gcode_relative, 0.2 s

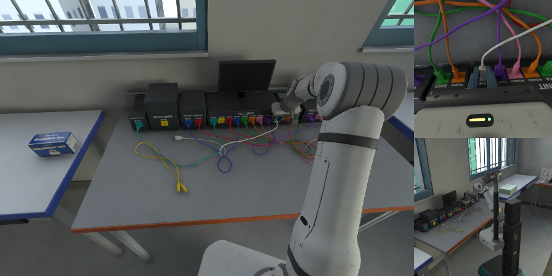R 730 50 50, 34 13 -93, -36 93 0, 15. Base. Head 17 46. Camera -1 174 604, 67 21 -72, 30 -95 0

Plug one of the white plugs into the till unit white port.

G91 G1 X0.0 Y0.0 Z0.0 A0.0 B0.0 C0.0 S0.0
